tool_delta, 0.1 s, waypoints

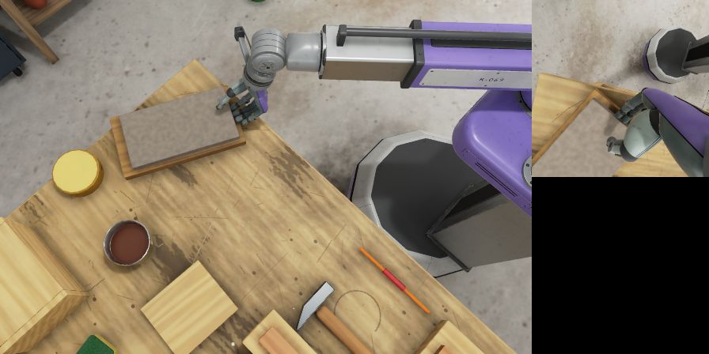R -79 937 451, -75 61 -27, 57 79 21, 36, tips 15 22 122, 21 73 123, 4 73 123, -13 73 119, -28 76 107. Camera 999, 1 96 29, 100 -1 0

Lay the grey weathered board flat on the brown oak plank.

R499496505501500500501t500499500i500500500m500500500r500500500l500500500
